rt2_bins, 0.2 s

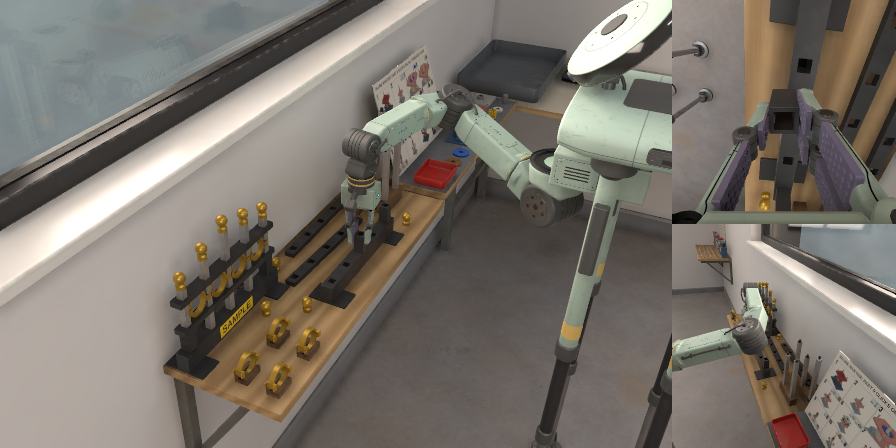R 627 215 124, -1 -1 -100, 99 11 -1, 24. Base. Camera 5 1522 1096, 39 -74 -55, -88 -47 0

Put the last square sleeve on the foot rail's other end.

0 134 165 124 129 129 118 255 128 128 128
